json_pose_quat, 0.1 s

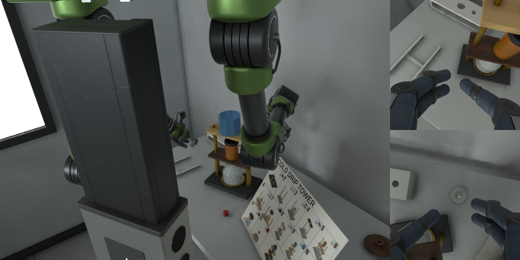R 630 -131 949, 29 -8 -95, -22 -97 1, 43, tips 0 -30 145, 12 30 147, -12 30 147. L 421 170 971, 57 0 -82, 0 -100 0, 12, tips 0 15 145, 12 -14 146, -12 -14 147. Base. Camera -574 -484 1690, 74 46 -48, 48 -87 -10
{"right": {"position": [0.630, -0.131, 0.949], "rotation": [0.023, 0.982, -0.110, 0.151], "gripper": 0.043, "thumb": [0.000, -0.030, 0.145], "index": [0.012, 0.030, 0.147], "middle": [-0.012, 0.030, 0.147]}, "left": {"position": [0.421, 0.170, 0.971], "rotation": [0.000, -0.953, 0.000, -0.302], "gripper": 0.012, "thumb": [0.000, 0.015, 0.145], "index": [0.012, -0.014, 0.146], "middle": [-0.012, -0.014, 0.147]}, "base": [0.000, 0.000, 0.000]}

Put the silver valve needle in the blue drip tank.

{"right": {"position": [0.646, -0.142, 0.907], "rotation": [0.022, 0.983, -0.155, 0.095], "gripper": 0.044, "thumb": [0.000, -0.031, 0.145]}, "left": {"position": [0.420, 0.170, 0.971], "thumb": [0.000, 0.016, 0.145], "index": [0.012, -0.015, 0.147], "middle": [-0.012, -0.015, 0.147]}}
